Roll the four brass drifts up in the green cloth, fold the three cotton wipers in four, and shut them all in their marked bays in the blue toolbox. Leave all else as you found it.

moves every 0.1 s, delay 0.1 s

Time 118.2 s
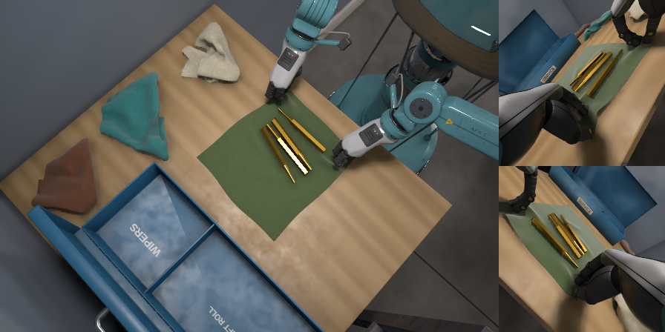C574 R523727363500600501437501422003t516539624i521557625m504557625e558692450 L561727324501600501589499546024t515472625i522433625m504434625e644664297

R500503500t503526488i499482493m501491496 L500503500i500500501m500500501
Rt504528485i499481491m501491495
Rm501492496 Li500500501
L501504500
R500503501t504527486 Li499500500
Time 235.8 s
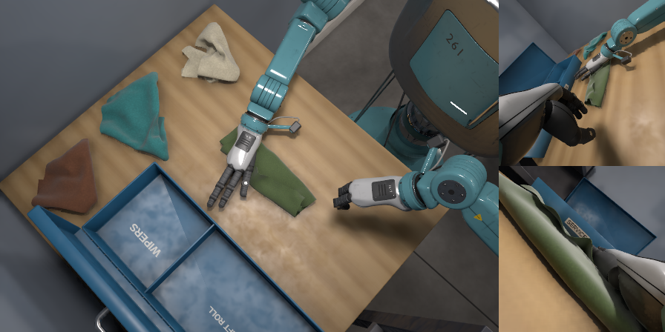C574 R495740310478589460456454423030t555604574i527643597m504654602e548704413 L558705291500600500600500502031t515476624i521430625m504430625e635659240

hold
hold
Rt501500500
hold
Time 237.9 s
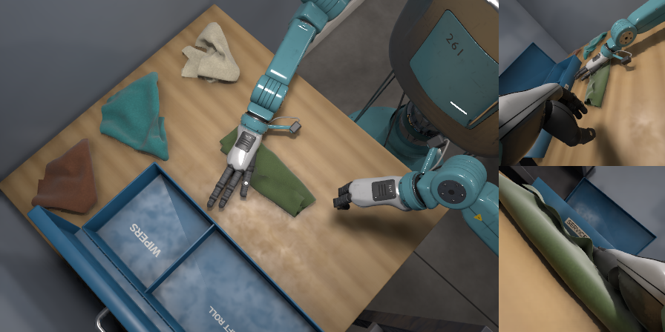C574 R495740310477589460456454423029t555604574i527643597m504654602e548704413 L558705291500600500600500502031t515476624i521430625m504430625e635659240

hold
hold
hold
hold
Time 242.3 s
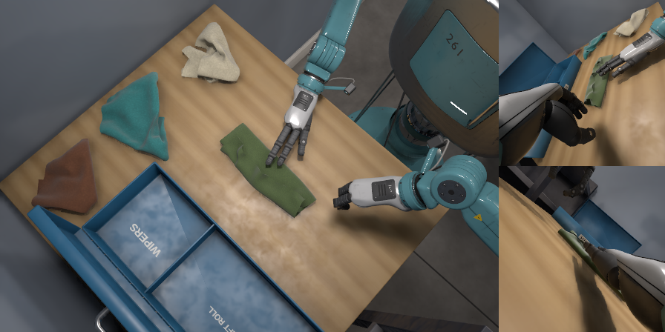C574 R528739334477589460456454423029t556604574i527643597m504654602e575707440 L558705291500600500600500502031t515476624i521430625m504430625e635659240

hold
R500501500500500500500
hold
hold
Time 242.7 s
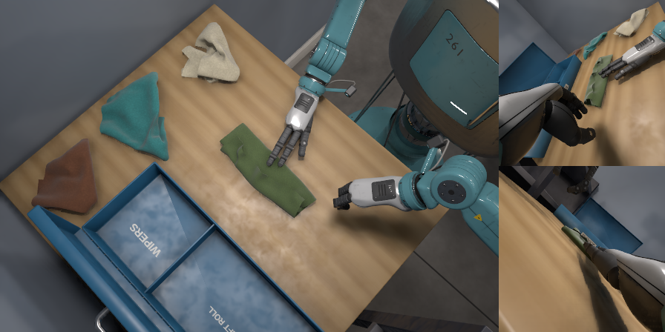C574 R528740334477589460456454423030t556604574i527643597m504654602e576708439 L558705291500600500600500502031t515476624i521430625m504430625e635659240

hold
R499501499
R498501499
R497501498i499500500
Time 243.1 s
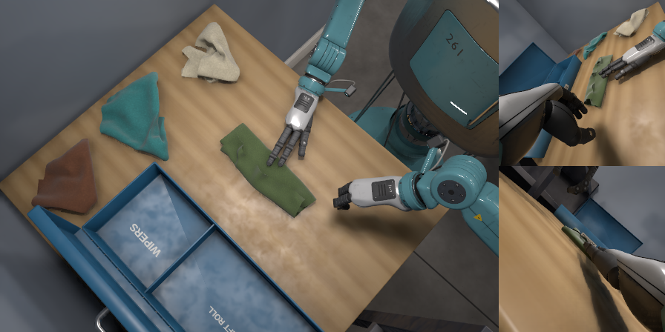C574 R528741334477589460456454423030t556604574i527644596m504654602e576708439 L558705291500600500600500502031t515476624i521430625m504430625e635659240

R496501497
R495501495
R494501494
R493500493i500499501
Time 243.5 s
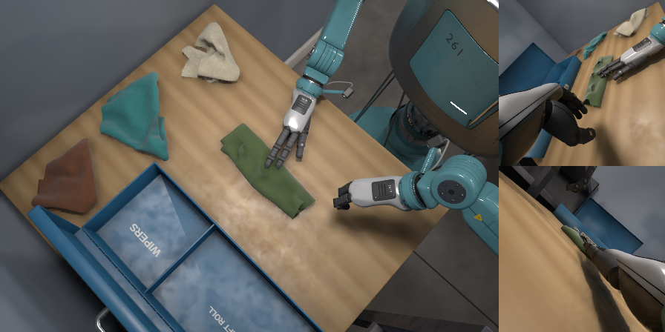C574 R526741332477589460456454423030t556604574i527644596m504654602e574708437 L558705291500600500600500502031t515476624i521430625m504430625e635659240

R493500493
R492500493i500499501
R492500493
R492500492i500499502
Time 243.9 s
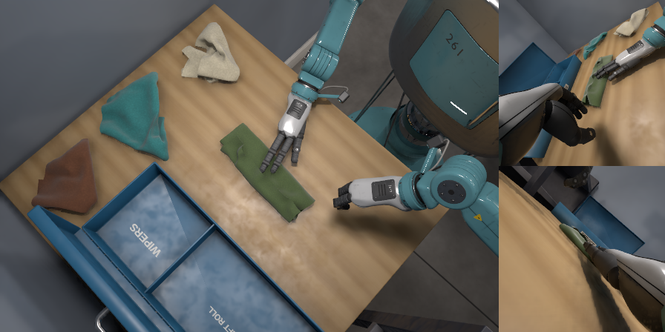C574 R523741330477589460456454423030t556604574i527643597m505654602e571709434 L558705291500600500600500502031t515476624i521430625m504430625e635659240

R492501492i500500501
R493501492m500499501
R493501493i500499500
R492500493
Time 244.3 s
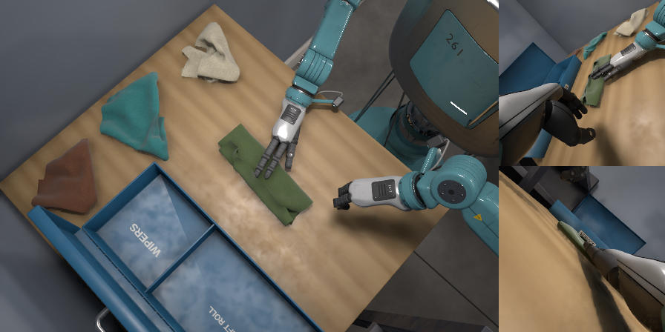C574 R520741326477589460456454423030t556604574i527644596m504654601e568709431 L558705291500600500600500502031t515476624i521430625m504430625e635659240

R492500493m500499501
R493501493i500499500
R493502493i500499499
R494502494i501499499m500500499
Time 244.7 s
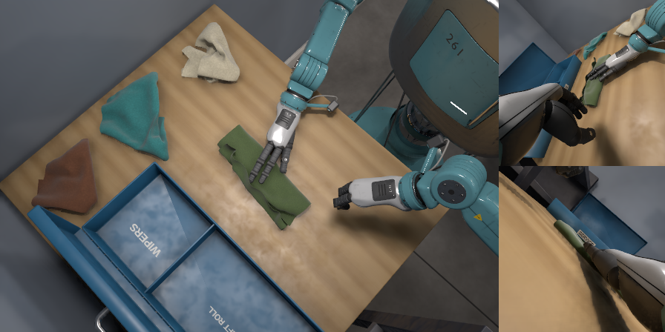C574 R516740323477588459456453423029t556604574i526642599m505653602e565709428 L558705291500600500600500502031t515476624i521430625m504430625e635659240

R496502496i501499498
Ri501501496
Ri501503493m500501500
Ri500502496
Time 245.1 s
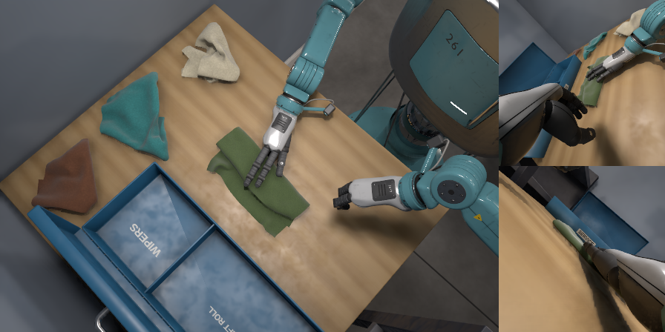C574 R515741322477589460456454423028t556604574i527642597m505653602e564709427 L558705291500600500600500502031t515476624i521430625m504430625e635659240

Ri500501500
Ri500501501
Rt499500501i500501501
R500501500i500499503
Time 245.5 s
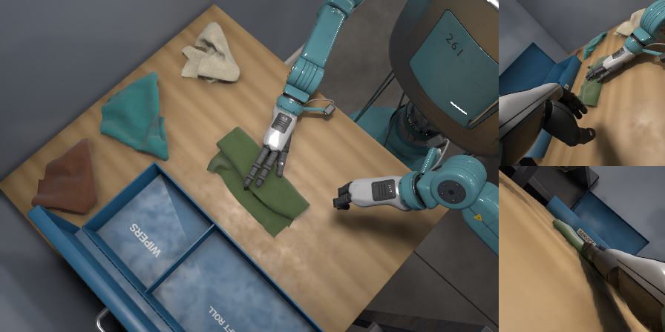C574 R515741322477589460456454423030t556604574i527645594m504654602e564709427 L558705291500600500600500502031t515476624i521430625m504430625e635659240

R500502500
Rt501499501
Rt499500501i500500499
R499502499t501499501i500501498
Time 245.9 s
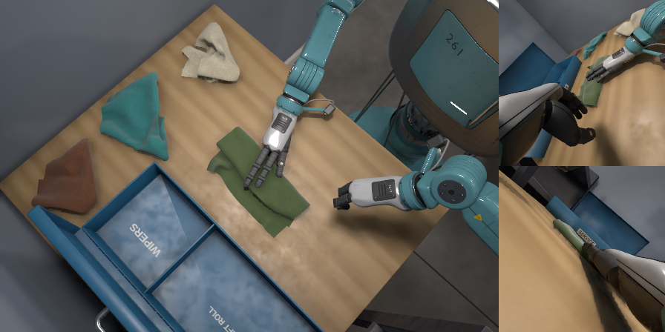C574 R515741322477589460456454423030t556604574i527644597m505654602e564709427 L558705291500600500600500502031t515476624i521430625m504430625e635659240

R497502497
R495503496t502499500i500501498
R494503495t501499501i500501497
R494502494t499499501
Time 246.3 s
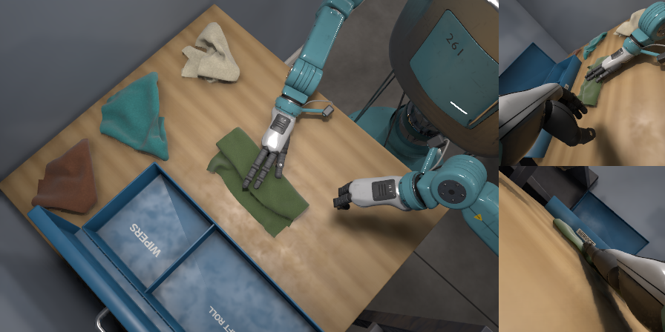C574 R514741321477588459456453423030t557604574i527644597m505654602e563709425 L558705291500600500600500502031t515476624i521430625m504430625e635659240

R494502493i500502496
R493503493i500502496
R492502493i500502496
R493502494i500501498
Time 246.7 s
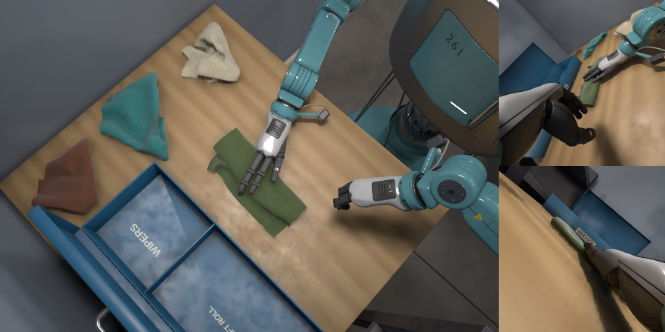C574 R511741318477588459456453424030t556604574i527643597m505654602e560709422 L558705291500600500600500502031t515476624i521430625m504430625e635659240

R493503493t499500502
R493503493i500501498
R493502493
R493502494t500499502
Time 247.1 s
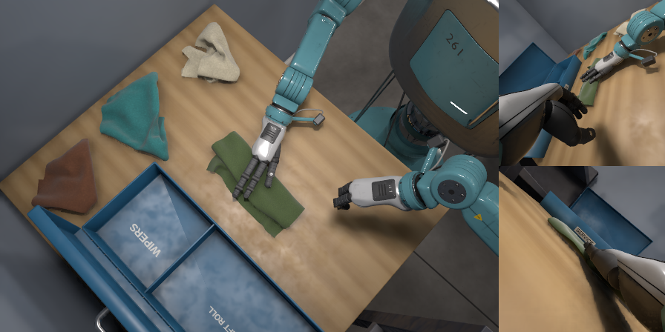C574 R508741315477588459456453423028t555604574i526642599m505654602e558708419 L558705291500600500600500502031t515476624i521430625m504430625e635659240

R493503494
R493503493i501502497
R493503493
R493503493
